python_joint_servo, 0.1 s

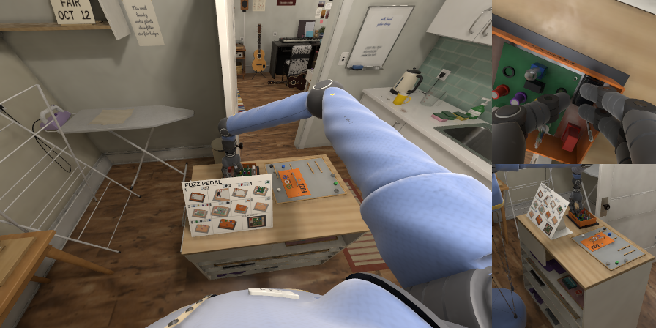R joints 88 15 -117 82 -63 1 55, 806 -15 60, 1 -1 -100, -23 97 -1, 11, tips 0 -16 176, 15 17 178, -15 17 178. Torso joints 869. Base. Camera 135 -14 865, 68 -9 -73, -13 -99 0
arm.servo_j([1.534, 0.254, -2.044, 1.435, -1.097, 0.014, 0.965])
arm.gripper.move(0.011)
arm.move_thumb(0.000, -0.016, 0.176)
arm.move_index(0.015, 0.017, 0.178)
arm.move_middle(-0.015, 0.017, 0.178)
torso.move(0.869)
base.move(0.000, 0.000, 0.000)

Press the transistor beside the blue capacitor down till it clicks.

arm.servo_j([1.520, 0.260, -2.046, 1.430, -1.081, 0.014, 0.955])
arm.gripper.move(0.025)
arm.move_thumb(0.000, -0.030, 0.181)
arm.move_middle(-0.015, 0.016, 0.178)
torso.move(0.868)
